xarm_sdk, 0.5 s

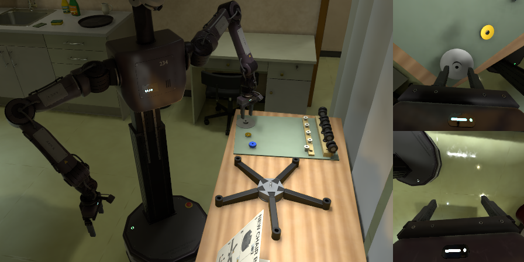R 288 -381 1, 0 0 -100, 87 -50 0, 110. L 6 535 70, 0 0 -100, 12 -99 0, 45. Base. Camera 1361 -419 1127, -74 35 -58, 45 89 -4
right.set_servo_cartesian([287.7, -381.3, 1.3, -179.9, 0.1, 60.1])
right.set_gripper_position(850)
left.set_servo_cartesian([6.0, 535.1, 69.8, -179.9, -0.2, 6.9])
left.set_gripper_position(351)
base.move(0.0, 0.0, 0.0)

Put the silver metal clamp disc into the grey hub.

right.set_servo_cartesian([287.4, -381.5, 1.4, -179.9, 0.1, 60.1])
left.set_servo_cartesian([-3.1, 537.2, 69.4, -179.7, -0.3, 8.2])
